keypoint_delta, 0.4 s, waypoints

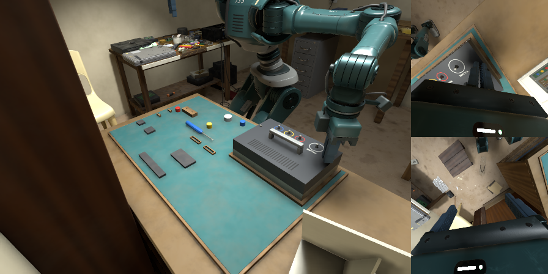R -167 170 1270, 0 100 0, 24 0 -97, 110. L 270 387 437, 0 100 0, -17 0 -99, 6. Base. Camera 477, -4 58 81, 100 6 0

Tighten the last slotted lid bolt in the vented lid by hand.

R500500500 L501499501485500515511501483 B500500500
